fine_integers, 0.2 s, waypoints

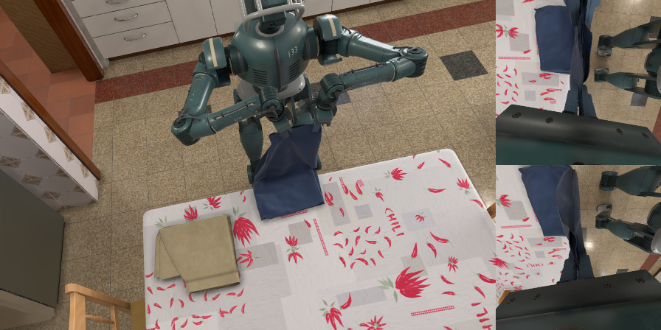R 354 -23 287, -2 21 -98, -98 -22 -3, 7. L 349 89 281, 0 -21 -98, -99 15 -3, 5. Base. Camera 1137 -166 1404, -52 -1 -85, 17 98 -11
35442,-2330,28746,-23321,18611,2155,661,34910,8950,28070,19499,-22676,2469,486,0,0,0

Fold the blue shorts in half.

37926,-2270,28445,-23413,18540,2344,534,37250,9071,27969,19652,-22489,2448,0,20,-26,1
